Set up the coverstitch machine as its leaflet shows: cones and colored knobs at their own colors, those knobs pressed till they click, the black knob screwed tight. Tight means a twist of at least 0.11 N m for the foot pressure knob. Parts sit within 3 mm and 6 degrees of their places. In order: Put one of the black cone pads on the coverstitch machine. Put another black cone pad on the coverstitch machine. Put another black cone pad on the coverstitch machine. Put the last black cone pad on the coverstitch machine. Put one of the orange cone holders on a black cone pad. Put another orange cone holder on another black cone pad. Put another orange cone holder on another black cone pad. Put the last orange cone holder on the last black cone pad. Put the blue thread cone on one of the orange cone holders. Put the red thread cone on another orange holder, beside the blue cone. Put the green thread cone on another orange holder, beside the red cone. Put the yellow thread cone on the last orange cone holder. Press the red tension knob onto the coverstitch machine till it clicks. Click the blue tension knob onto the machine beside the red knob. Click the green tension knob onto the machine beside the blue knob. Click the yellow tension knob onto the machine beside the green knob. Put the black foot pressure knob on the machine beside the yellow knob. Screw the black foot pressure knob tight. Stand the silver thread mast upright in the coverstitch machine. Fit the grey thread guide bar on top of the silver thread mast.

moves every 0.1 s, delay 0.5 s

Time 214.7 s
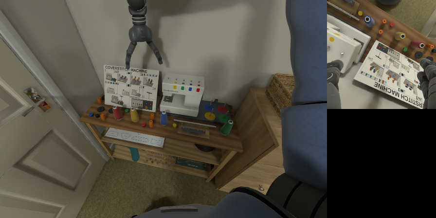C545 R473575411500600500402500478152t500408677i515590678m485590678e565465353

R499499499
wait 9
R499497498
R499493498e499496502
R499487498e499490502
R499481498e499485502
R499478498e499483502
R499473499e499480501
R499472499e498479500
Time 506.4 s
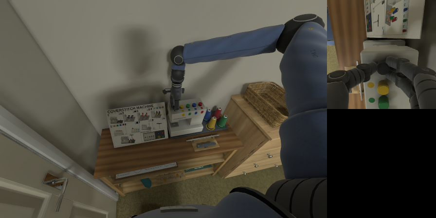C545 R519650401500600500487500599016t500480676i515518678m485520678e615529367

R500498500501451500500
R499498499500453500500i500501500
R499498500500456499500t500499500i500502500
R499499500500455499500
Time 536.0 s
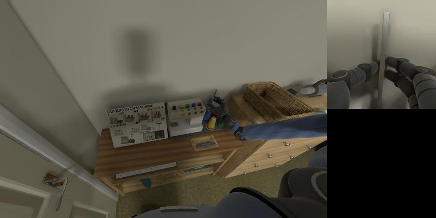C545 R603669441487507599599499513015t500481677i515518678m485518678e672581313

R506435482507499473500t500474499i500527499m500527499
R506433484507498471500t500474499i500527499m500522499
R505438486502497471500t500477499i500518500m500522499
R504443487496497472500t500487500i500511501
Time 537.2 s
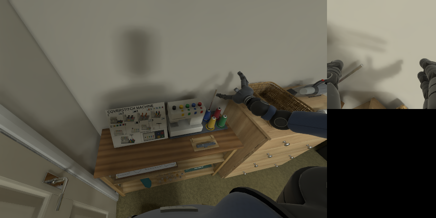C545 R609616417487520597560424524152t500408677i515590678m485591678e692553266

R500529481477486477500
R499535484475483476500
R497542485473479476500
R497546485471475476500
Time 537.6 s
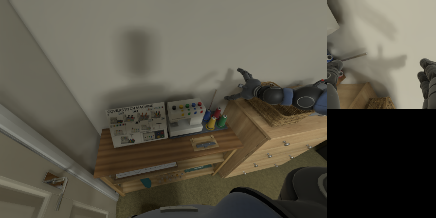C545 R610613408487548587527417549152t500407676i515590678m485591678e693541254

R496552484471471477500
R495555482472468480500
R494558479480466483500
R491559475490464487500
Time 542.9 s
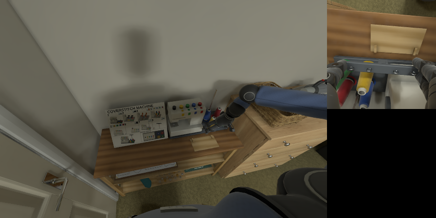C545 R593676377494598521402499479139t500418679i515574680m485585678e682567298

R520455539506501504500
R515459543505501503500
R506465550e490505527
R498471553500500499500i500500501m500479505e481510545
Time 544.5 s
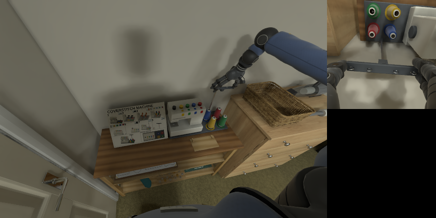C545 R608630431490596526402495480139t500418679i515574681m485585678e672561317

R491499515i500500499m500477505
R494498509
hold
Re499479500
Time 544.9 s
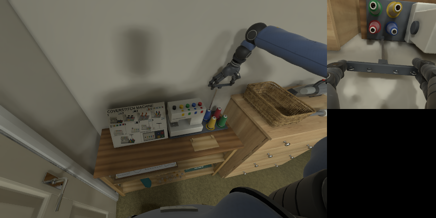C545 R606630439495598521402499479139t500418679i515574681m485585678e666554327

Re499479500
Re499479501
R499498499
R499499498499500499500i500501500m500476505
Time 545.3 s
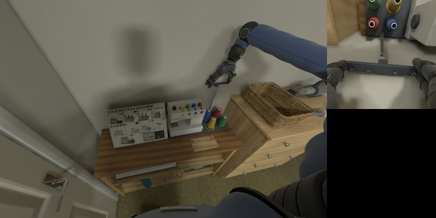C545 R603631444496598520402500479139t500418679i515574680m485585678e660553334

R500500497496499499500
R501500496495499499500
R502499495495499498500e491472508
R501499496495499498500e491475508
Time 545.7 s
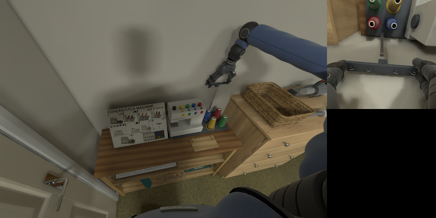C545 R603631444496598520402500480139t500418679i515574680m485585678e660553335

hold
R500497498
hold
hold
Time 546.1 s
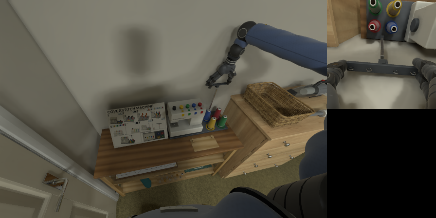C545 R604632443497599515402500479139t500418679i515575680m485585678e658549336

hold
hold
R498500498501500500500
R498502497502500501500e503501497
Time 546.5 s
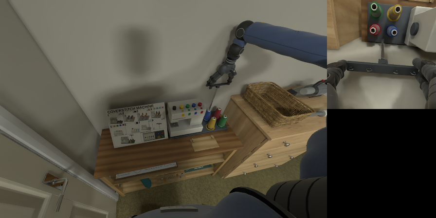C545 R604632443498599511403500478139t500418679i515575680m485585678e657542338

R499503497e503496496
R500503498e500497500
R499503499e499498501
R499504499e498497502
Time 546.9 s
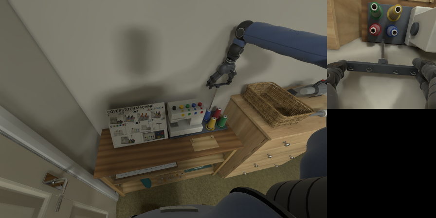C545 R604632443498599512403501478139t500418679i515575680m485585678e657542338

R499505498e498496501
R499503499501500500500e499495500
R499503499e499498501
R499502498e498497502
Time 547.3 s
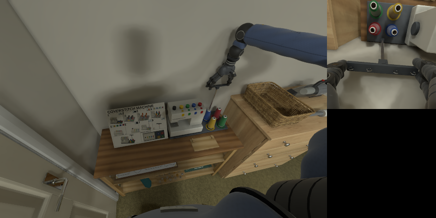C545 R604635442497599513402500478139t500418679i515575680m485585678e657541337

R499504498e497497503
R499504498e497498503
R499503498e498499502
R499503499
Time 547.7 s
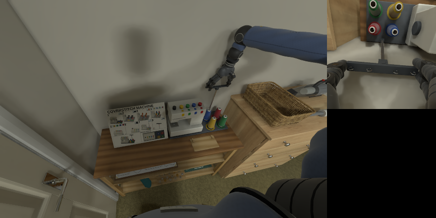C545 R604636442497599513402500478139t500418679i515575680m485585678e657538337

R499503499
R499504498
R499503498
R499498499
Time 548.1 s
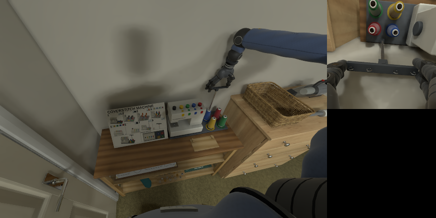C545 R604639442497599513402500478139t500418679i515575680m485585678e657537337

hold
hold
R499498498
hold
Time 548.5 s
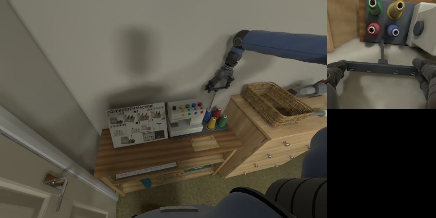C545 R604641442497599514402500478139t500418678i515575680m485585678e657537337

hold
Rt500511502m500478505
Rt500505501m500490503
Rt500499500m500501500
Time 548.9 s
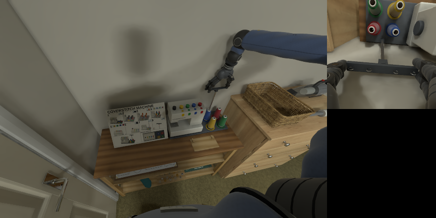C545 R604641443497599513403500478139t500418678i515575680m485585678e657537337

Rt500499500i500502500m500502500
Rt500498500i500504500m500503500
Rt500498500i500504500m500502500
hold
Rt500498499i500505499m500499500
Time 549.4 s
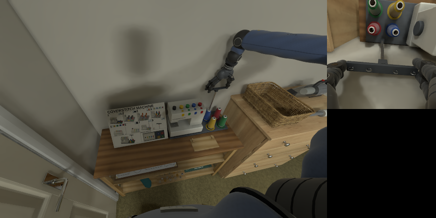C545 R604641442497599513402500478140t500417678i515574680m485585678e657537337

Rt500498499i500506498m500498500
Rt500498499i500506498
Ri500504499
hold
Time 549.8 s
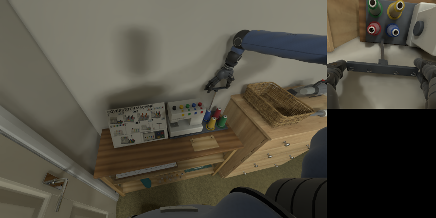C545 R604641442497599513402500478147t500414678i515579680m485589678e657537337

Rt500499500i500502500
hold
hold
hold
R500498498
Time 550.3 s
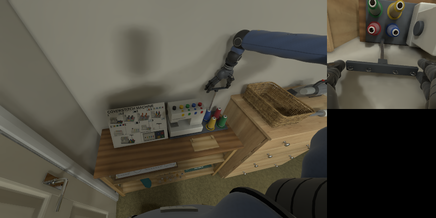C545 R604641442497599513402500478152t500412677i515587678m485587678e657537337

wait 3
R499491497t500498500i500501500m500502500
R499482495t500497500i500503500m500504500e499489499
R500471491e501480495
R502465487e503478492
R504468477e509482485
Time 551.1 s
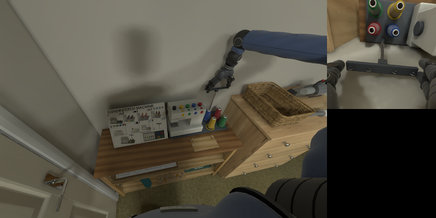C545 R604641442497599513402500478152t500411677i515587678m485587678e657537337

R505476468e515491479
R507480462
R509483457
R509485453
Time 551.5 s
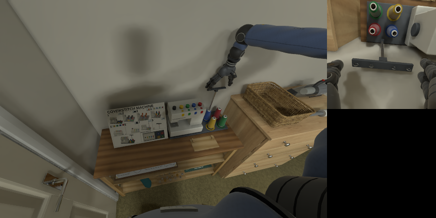C545 R604632440497599514402500478152t500408677i515590678m485591678e658532335

R507489455
R506492463e516506475
R504495471e510501482
R502495479e507500487
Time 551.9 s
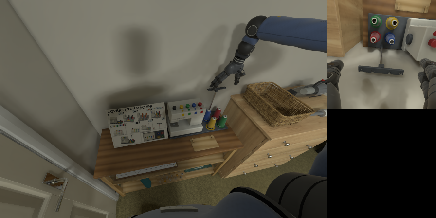C545 R608622424497599515402500478152t500408677i515590678m485591678e668529321

R501497488e503500494
hold
hold
hold
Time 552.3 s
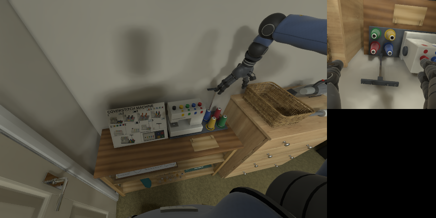C545 R610619410497599515402500478152t500408677i515590678m485591678e674532312

hold
hold
hold
hold
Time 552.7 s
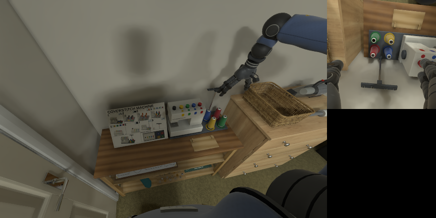C545 R611618406497599514403500478152t500408677i515590678m485591678e676531308

hold
hold
hold
hold
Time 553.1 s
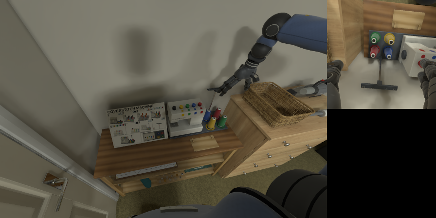C545 R611618406497599513403500478152t500408677i515590678m485591678e676531308

hold
hold
hold
hold
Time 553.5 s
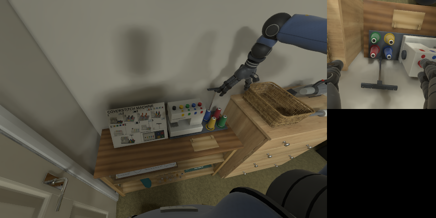C545 R611618406497599513403500478152t500408677i515590678m485591678e676531308

done
